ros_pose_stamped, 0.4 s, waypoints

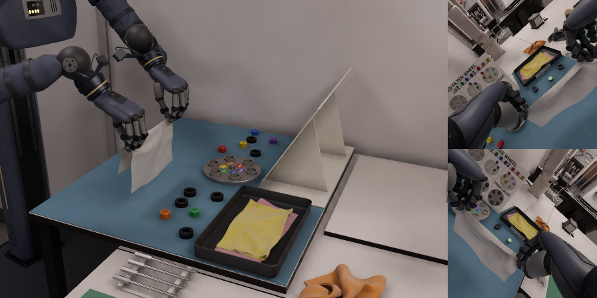R 591 -148 190, 0 7 -100, 92 40 3, 0, tips 15 42 123, 21 56 125, 4 56 124, -12 51 121, -27 54 109. L 552 35 190, 2 -3 -100, -100 -6 -2, 0, tips 15 -42 122, 21 -55 125, 4 -53 124, -12 -50 122, -28 -53 109. Base. Camera 1382 -922 670, -51 75 -41, 82 57 2
right_pose: {position: {x: 0.5910, y: -0.1483, z: 0.1899}, orientation: {x: -0.549, y: -0.835, z: -0.028, w: 0.018}}
right_gripper: {position: 0.0000}
right_thumb: {thumb_x: 0.0152, thumb_y: 0.0423, thumb_z: 0.1227}
right_index: {index_x: 0.0207, index_y: 0.0563, index_z: 0.1250}
right_middle: {middle_x: 0.0039, middle_y: 0.0555, middle_z: 0.1241}
right_ring: {ring_x: -0.0123, ring_y: 0.0513, ring_z: 0.1212}
right_little: {little_x: -0.0273, little_y: 0.0537, little_z: 0.1094}
left_pose: {position: {x: 0.5522, y: 0.0354, z: 0.1904}, orientation: {x: 0.729, y: -0.685, z: 0.020, w: 0.004}}
left_gripper: {position: 0.0000}
left_thumb: {thumb_x: 0.0152, thumb_y: -0.0424, thumb_z: 0.1224}
left_index: {index_x: 0.0212, index_y: -0.0554, index_z: 0.1247}
left_middle: {middle_x: 0.0038, middle_y: -0.0534, middle_z: 0.1238}
left_ring: {ring_x: -0.0124, ring_y: -0.0505, ring_z: 0.1216}
left_little: {little_x: -0.0280, little_y: -0.0528, little_z: 0.1091}
base: {forward: 0.0000, left: 0.0000, turn_left: 0.000}

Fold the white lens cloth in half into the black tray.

right_pose: {position: {x: 0.5945, y: -0.1481, z: 0.1875}, orientation: {x: -0.549, y: -0.835, z: -0.027, w: 0.020}}
right_thumb: {thumb_x: 0.0163, thumb_y: 0.0478, thumb_z: 0.1205}
right_index: {index_x: 0.0203, index_y: 0.0505, index_z: 0.1229}
right_middle: {middle_x: 0.0039, middle_y: 0.0549, middle_z: 0.1244}
right_ring: {ring_x: -0.0124, ring_y: 0.0512, ring_z: 0.1212}
right_little: {little_x: -0.0274, little_y: 0.0537, little_z: 0.1094}
left_pose: {position: {x: 0.5558, y: 0.0356, z: 0.1881}, orientation: {x: 0.729, y: -0.685, z: 0.019, w: 0.005}}
left_thumb: {thumb_x: 0.0165, thumb_y: -0.0479, thumb_z: 0.1205}
left_index: {index_x: 0.0207, index_y: -0.0505, index_z: 0.1228}
left_middle: {middle_x: 0.0039, middle_y: -0.0528, middle_z: 0.1235}
left_ring: {ring_x: -0.0125, ring_y: -0.0504, ring_z: 0.1217}
base: {forward: 0.0769, left: 0.0000, turn_left: 0.001}
